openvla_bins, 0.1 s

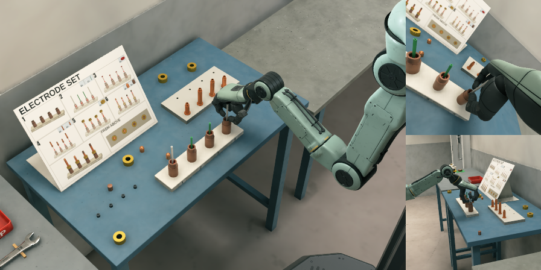R 81 -59 1845, -6 63 77, -72 -56 40, 4, tips 22 38 129, 24 71 131, 8 52 81, -14 50 72. Base. Camera 1402, 0 -68 -74

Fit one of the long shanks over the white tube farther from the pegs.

128 128 128 128 128 128 22 128 129 128 128 128 128 128 128 129 128 128 129 128 128 128
